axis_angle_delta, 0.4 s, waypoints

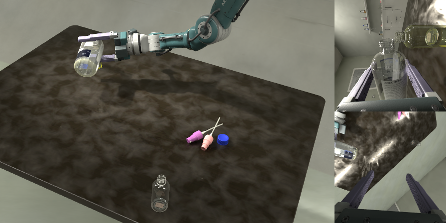R 383 106 388, 15 42 -90, -3 91 42, 80. L 401 -72 103, 95 -28 -14, -16 -4 -99, 67. Camera 570 1047 749, -30 -73 -62, -94 34 6

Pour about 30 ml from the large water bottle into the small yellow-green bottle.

right position: 0.0 0.0 0.0; rotation: -0.99 -0.13 0.02 0.3
left position: 0.0 0.0 0.1; rotation: 0.79 -0.61 -0.01 0.3; gripper: 6.5
